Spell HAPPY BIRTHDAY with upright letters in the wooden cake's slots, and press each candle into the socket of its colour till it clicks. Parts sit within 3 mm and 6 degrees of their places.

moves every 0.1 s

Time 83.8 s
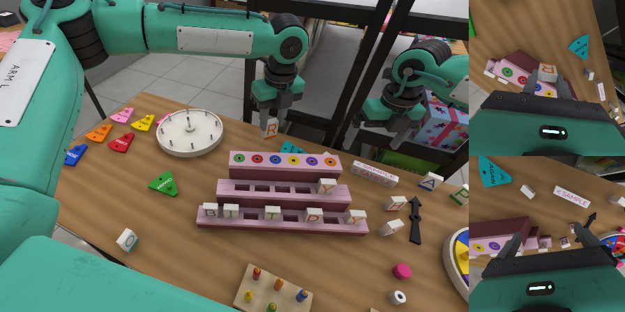C547 R587602350500600500600500497110e639549273 L526597363500600501594499534037e433532351

L486485450499511500500e486488495
L485491449499511500500e487493496
L485497449499511500500e489498498
L485506450499512500500e493501499
L486516453499512500500
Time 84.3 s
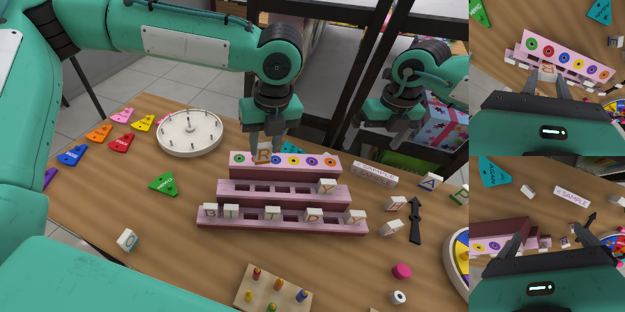C547 R587602351500600500600500497110e639549273 L517593334500600501599499511037e426527349

L488528459499511501500
L491538469499510501500
L494546480500509500500
L497547489500507500500e507526507
L498540495e507521505
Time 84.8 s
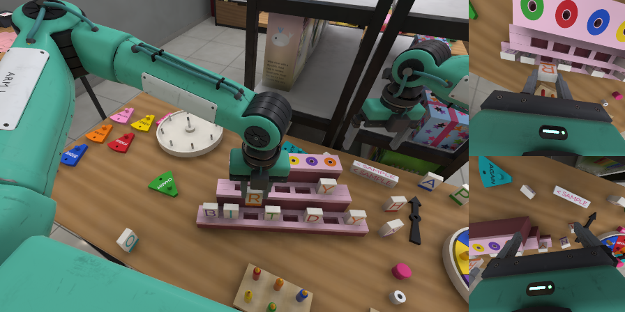C547 R587602351500600500600500497110e639549273 L512613319500600500600500493037e428538352

L499530498e503517504
L499519499e503513502
L499512499e500508502
L500508499e502505501
L500505499
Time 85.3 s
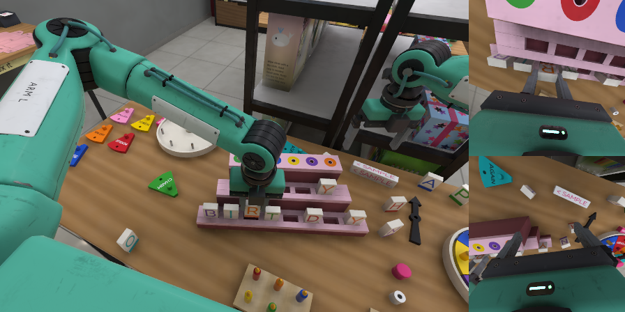C547 R587602351500600500600500497110e639549273 L512624319500600500600500492037e430543353

L500502500
hold
hold
L499499499
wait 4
L499501499
